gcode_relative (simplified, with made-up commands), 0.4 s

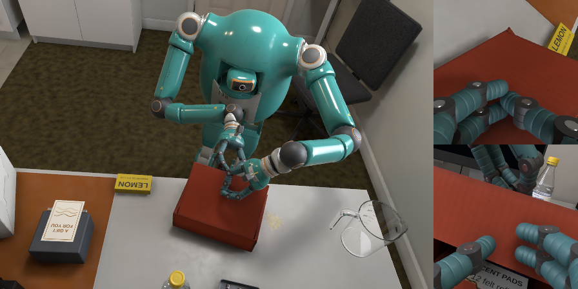R 490 83 148, 96 25 -13, 28 -92 29, 17, tips 0 -18 145, 12 17 146, -12 16 146. L 586 92 174, 24 -62 -75, -63 -68 36, 0, tips 0 4 144, 12 -6 146, -12 -4 146. Base. Camera 1122 129 991, -64 -11 -76, -30 95 12

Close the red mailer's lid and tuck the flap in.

T1 G91 G1 X3.5 Y0.4 Z-10.4 A0.6 B-1.4 C-0.1 S17.6
T1 M100 (middle) 0.0 1.1 0.4
T2 G91 G1 X-3.8 Y-0.3 Z-4.2 A0.2 B-1.4 C-1.6 S0.0
T2 M100 (index) 0.0 1.2 0.0
